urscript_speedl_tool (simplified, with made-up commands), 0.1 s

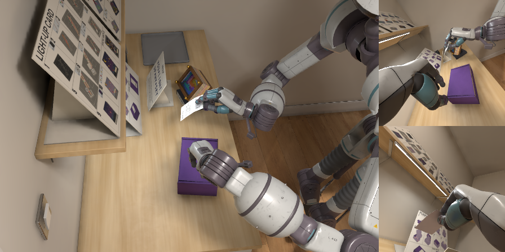R 52 1006 1128, -88 39 28, -37 -92 12, 0, tips 22 51 152, 25 68 154, 9 56 79. L 47 1025 826, -7 98 19, 36 21 -91, 26, tips 21 -35 153, 30 -81 155, 6 -81 154. Base. Camera 2063, 1 71 71, 100 -1 0

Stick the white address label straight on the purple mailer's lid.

right: speedl(in_tool([0.082, -0.074, -0.021, 0.00, 0.00, 0.00]), a=5)
right: rq_move(255)
right: set_thumb([0.000, 0.000, 0.000])
right: set_index([0.000, 0.000, 0.000])
right: set_middle([0.000, 0.000, 0.000])
left: speedl(in_tool([0.000, 0.000, 0.000, 0.00, 0.00, 0.00]), a=5)
left: rq_move(200)
left: set_thumb([0.000, 0.000, 0.000])
left: set_index([0.000, 0.000, 0.000])
left: set_middle([0.000, 0.000, 0.000])
set_base([0.000, 0.000, 0.00])
